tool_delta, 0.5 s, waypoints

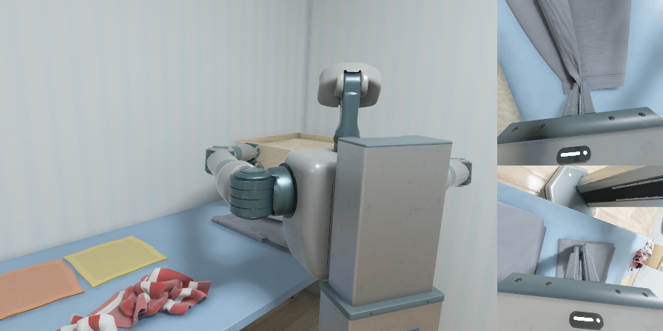R 359 514 1267, -40 78 -48, -49 -63 -60, 8. L -31 524 1490, -17 97 -18, -65 -25 -72, 5. Base. Camera 563, 0 22 98, 100 -1 0

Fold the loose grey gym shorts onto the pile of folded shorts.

R502487504498500499497 L502497502499500500495 B500500500
